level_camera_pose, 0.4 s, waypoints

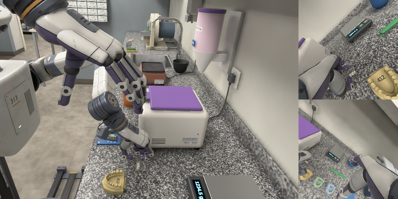R -71 154 292, 0 100 0, 100 0 6, 96, tips 15 -12 123, 21 106 124, 4 106 125, -13 107 122, -28 104 102. L -20 499 514, -1 100 0, -100 -1 2, 11, tips 17 -28 106, 18 -65 107, 6 -43 74, -10 -40 66, -21 -39 59. Camera 529, 2 46 89, 100 -5 0
R482539323500600500600500506096t500500500i500500500m500500500r500500500l500500500 L495625379499600500400499502011t500500500i500500500m500500500r500500500l500500500

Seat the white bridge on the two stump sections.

R482538323 L497625378500600500400500499011t500500499i500499500r500500501l500500501
